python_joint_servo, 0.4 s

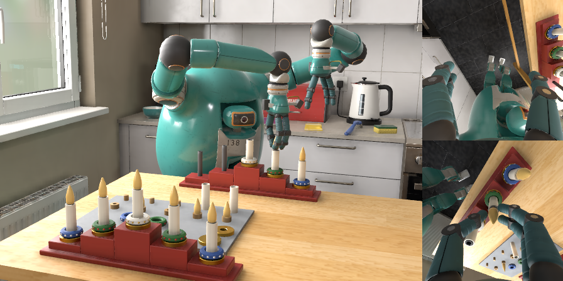R joints 117 58 -88 108 -68 82 -92, 412 -103 155, -1 0 -100, 96 -27 -1, 17, tips 0 -18 146, 12 17 147, -12 17 146. L joints 111 69 -62 117 -62 101 -1, 350 155 251, 1 0 -100, 19 -98 0, 126, tips 0 75 145, 12 -74 147, -12 -74 147. Torso joints 475. Base. Camera 1485 -1167 467, -78 60 -20, 61 79 1
right.servo_j([2.034, 1.007, -1.530, 1.891, -1.185, 1.436, -1.605])
right.gripper.move(0.017)
right.move_thumb(0.000, -0.018, 0.146)
right.move_index(0.012, 0.017, 0.147)
right.move_middle(-0.012, 0.017, 0.146)
left.servo_j([1.936, 1.199, -1.083, 2.049, -1.075, 1.768, -0.009])
left.gripper.move(0.126)
left.move_thumb(0.000, 0.075, 0.145)
left.move_index(0.012, -0.074, 0.147)
left.move_middle(-0.012, -0.074, 0.147)
torso.move(0.475)
base.move(0.000, 0.000, 0.000)

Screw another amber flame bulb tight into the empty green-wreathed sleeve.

right.servo_j([1.960, 1.009, -1.426, 1.891, -1.224, 1.504, -2.476])
right.move_index(0.012, 0.017, 0.146)
left.servo_j([1.942, 1.201, -1.079, 2.051, -1.073, 1.770, -0.007])
torso.move(0.473)
